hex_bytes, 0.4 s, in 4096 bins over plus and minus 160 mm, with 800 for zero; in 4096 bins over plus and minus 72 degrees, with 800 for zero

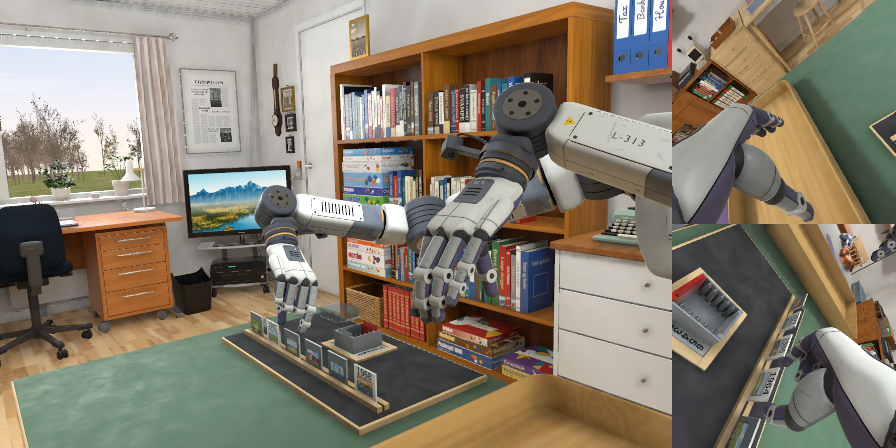R -91 303 910, -21 97 -14, 57 1 -82, 34, tips 15 13 124, 15 80 125, 6 44 74, -10 40 66, -21 39 60. L 132 175 591, 0 100 0, 82 0 58, 96, tips 15 12 123, 21 -106 124, 4 -106 125, -13 -107 122, -28 -104 102. Camera 382, -1 14 99, 100 4 0

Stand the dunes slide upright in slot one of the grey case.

8337FE8AE800800800A3F800800800800800800800800800800800800800800800800800800800800800000800800800800800800800800800800800800800800800
